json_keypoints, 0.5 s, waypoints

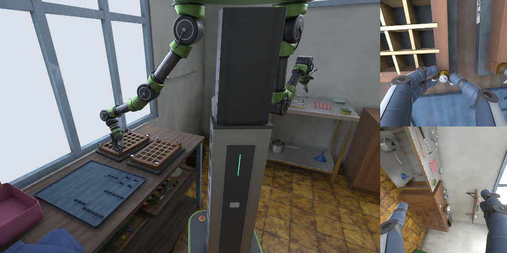R 433 -607 473, 65 -71 -28, 19 -21 96, 126, tips 0 -75 146, 12 74 147, -12 74 147. L 196 683 76, 1 3 -100, -64 -77 -3, 21, tips 0 19 145, 12 -18 147, -12 -19 146. Base. Camera -904 222 721, 92 0 -40, -1 -100 -1
{"right": {"points": [355.2, -521.9, 505.8, 419.2, -592.3, 402.3, 446.3, -622.3, 542.7], "thumb": [0.0, -74.9, 145.6], "index": [11.5, 73.7, 146.7], "middle": [-11.5, 73.7, 146.7]}, "left": {"points": [194.5, 679.5, 196.1, 182.5, 667.4, 75.6, 208.6, 698.5, 76.7], "thumb": [0.0, 19.4, 145.4], "index": [11.5, -18.1, 146.6], "middle": [-11.5, -18.6, 146.5]}, "base": [0.0, 0.0, 0.000]}

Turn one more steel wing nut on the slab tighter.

{"right": {"points": [355.0, -522.4, 505.4, 418.9, -592.7, 401.9, 446.0, -622.8, 542.3], "index": [11.5, 73.6, 146.8], "middle": [-11.5, 73.6, 146.8]}, "left": {"points": [193.4, 681.8, 196.3, 174.8, 673.0, 76.4, 211.8, 690.8, 76.3], "thumb": [0.0, 19.8, 145.7], "index": [11.5, -18.4, 146.8], "middle": [-11.5, -18.8, 146.6]}, "base": [0.2, -0.2, 0.000]}
